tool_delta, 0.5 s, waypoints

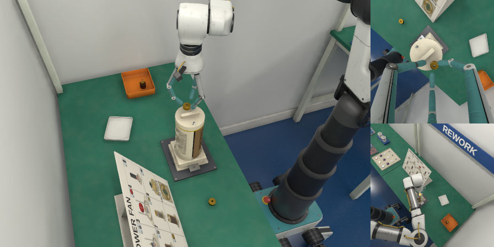R 29 705 664, 0 100 -1, -58 1 82, 34, tips 0 -24 200, 20 12 200, -19 11 199. Base. Camera 979, 2 78 63, 100 -3 0

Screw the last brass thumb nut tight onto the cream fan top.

R530405490500499421499t500502500i500500499m500500500 B500500500
